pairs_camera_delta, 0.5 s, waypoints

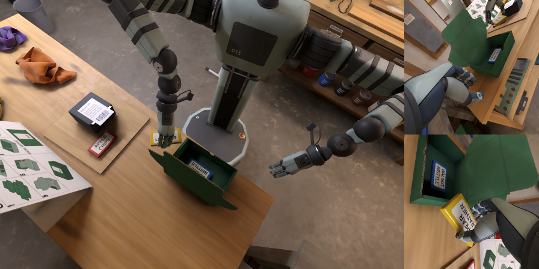R -135 8 734, -36 45 82, 16 89 -42, 50, tips 13 8 105, 18 71 105, 4 71 105, -10 67 102. L 254 108 701, -30 34 89, 86 -31 41, 26, tips 13 -20 104, 17 -59 105, 4 -59 105, -10 -59 102. Base. Camera 805, 11 -44 -89

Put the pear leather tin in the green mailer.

R: position x=+103 y=+70 z=-18 rotation rx=-4.4 ry=+15.2 rz=+30.5 grip=-15 thumb thumb_x=+0 thumb_y=+30 thumb_z=-6 index index_x=-1 index_y=-17 index_z=-2 middle middle_x=+0 middle_y=-10 middle_z=-2 ring ring_x=+0 ring_y=-4 ring_z=+0 | L: position x=+1 y=+0 z=+0 rotation rx=+0.0 ry=-0.1 rz=+0.0 grip=+1 thumb thumb_x=+0 thumb_y=+0 thumb_z=+0 index index_x=+0 index_y=+0 index_z=+0 middle middle_x=+0 middle_y=+0 middle_z=+0 ring ring_x=+0 ring_y=+0 ring_z=+0 | base forward=+0 left=+0 turn_left=+0.0
